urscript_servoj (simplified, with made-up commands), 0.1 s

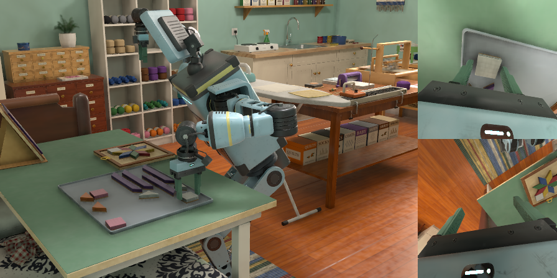R joints 52 128 17 108 140 -110 26, 293 -403 1196, 0 0 -100, 0 100 0, 110. L joints 108 107 -82 127 90 -84 -51, 306 505 848, 0 0 -100, 94 34 0, 62. Torso joints 338. Base. Camera 646 1889 1455, -28 -92 -28, -96 29 -1
right: servoj([0.9007, 2.2345, 0.2961, 1.8823, 2.4365, -1.9130, 0.4532])
right: rq_move(0)
left: servoj([1.8928, 1.8736, -1.4368, 2.2095, 1.5717, -1.4587, -0.8860])
left: rq_move(112)
set_torso([0.338])
set_base([0.000, 0.000, 0.0000])

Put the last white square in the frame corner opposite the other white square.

left: servoj([1.8925, 1.8752, -1.4363, 2.2108, 1.5719, -1.4586, -0.8862])
left: rq_move(152)
set_base([0.000, 0.000, 0.0001])
